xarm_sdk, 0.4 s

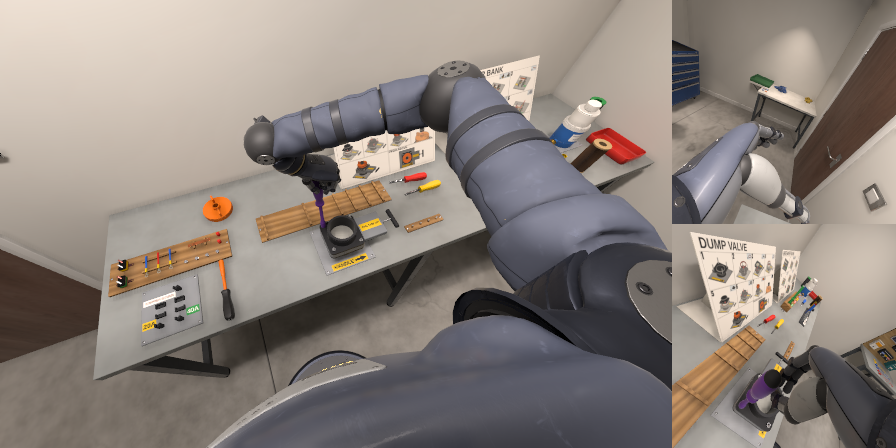R 521 -155 1113, -2 -2 -100, 8 -100 1, 5, tips 20 35 122, 22 56 123, 5 54 122, -10 43 56, -22 42 51. L 398 404 1462, 74 40 -54, 48 -88 0, 96, tips 15 12 123, 21 -106 124, 4 -106 125, -13 -107 122, -28 -104 102. Base. Head -22 57. Camera 115 -27 1612, 50 -21 -84, -38 -92 0
right.set_servo_cartesian([521.1, -154.9, 1112.8, 179.1, 1.1, 4.6])
right.set_gripper_position(43)
right.move_thumb(19.8, 35.5, 122.4)
right.move_index(21.8, 56.5, 122.8)
right.move_middle(5.5, 54.1, 121.6)
right.move_ring(-10.4, 42.7, 56.0)
right.move_little(-21.9, 41.7, 51.1)
left.set_servo_cartesian([398.1, 403.6, 1462.5, -180.0, -57.3, 28.6])
left.set_gripper_position(850)
left.move_thumb(15.1, 12.0, 123.1)
left.move_index(21.1, -105.7, 124.2)
left.move_middle(4.0, -106.2, 125.3)
left.move_ring(-12.5, -106.9, 121.5)
left.move_little(-28.1, -104.4, 102.2)
base.move(0.0, 0.0, 0.0)
head.move(-22.3, 57.3)

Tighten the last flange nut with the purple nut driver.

right.set_servo_cartesian([523.7, -157.2, 1119.1, 179.2, 0.8, 43.8])
right.set_gripper_position(96)
right.move_thumb(14.6, 33.1, 124.7)
right.move_index(23.9, 60.7, 125.6)
right.move_middle(6.5, 60.7, 125.0)
right.move_ring(-10.4, 40.7, 66.0)
right.move_little(-20.9, 38.7, 59.1)
left.set_servo_cartesian([398.1, 403.8, 1463.1, -179.9, -57.3, 28.6])
base.move(0.0, 0.1, 0.0)
head.move(-22.2, 57.2)
